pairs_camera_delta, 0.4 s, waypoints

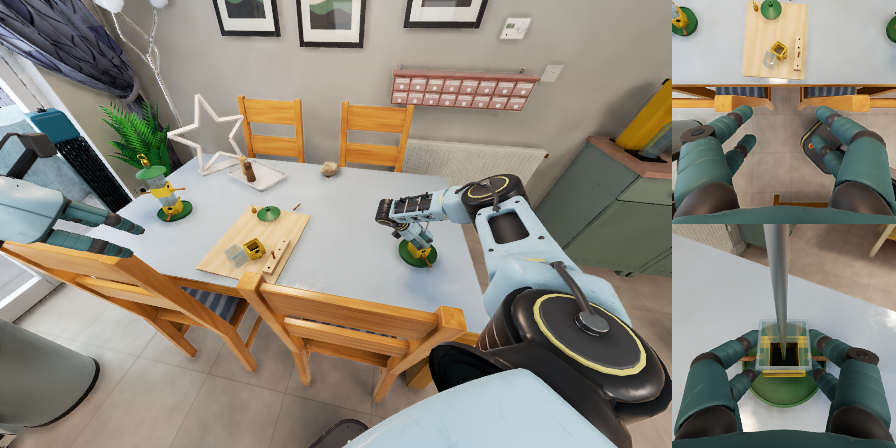R 310 48 814, 69 37 62, 27 66 -70, 43, tips 19 -29 130, 19 29 131, -19 29 131, -19 -30 131. L -353 19 342, 9 35 93, 98 14 -15, 65, tips 18 41 131, 19 -40 131, -19 -40 131, -19 40 131. Base. Head -33 43. Camera 685, 0 -73 -68

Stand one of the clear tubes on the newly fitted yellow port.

R: position x=+0 y=+0 z=+1 rotation rx=+0.0 ry=-0.1 rz=+0.0 grip=+11 thumb thumb_x=+0 thumb_y=-8 thumb_z=+0 index index_x=+0 index_y=+7 index_z=+0 middle middle_x=+0 middle_y=+8 middle_z=+0 ring ring_x=+0 ring_y=-7 ring_z=+0 | L: position x=+0 y=+0 z=+1 rotation rx=+0.0 ry=+0.0 rz=+0.0 grip=+1 thumb thumb_x=+0 thumb_y=+0 thumb_z=+0 index index_x=+0 index_y=+0 index_z=+0 middle middle_x=+0 middle_y=+0 middle_z=-1 ring ring_x=+0 ring_y=+0 ring_z=-1 | base forward=+0 left=+0 turn_left=+0.0 | head pan=-0.1 tilt=+0.0
